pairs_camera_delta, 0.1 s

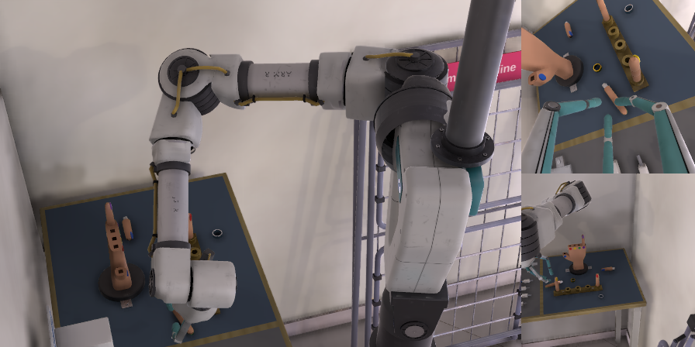R -161 280 1624, -28 33 90, 71 71 -4, 29, tips 0 -21 199, 18 10 199, -18 10 199. Base. Camera 1357, 0 -73 -68

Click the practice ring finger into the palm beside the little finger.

position x=+11 y=+8 z=+13 rotation rx=+1.2 ry=+2.0 rz=+18.1 grip=+1 thumb thumb_x=+0 thumb_y=+1 thumb_z=+0 index index_x=+0 index_y=+0 index_z=+0 middle middle_x=+0 middle_y=+0 middle_z=+0 | base forward=+0 left=+0 turn_left=+0.0
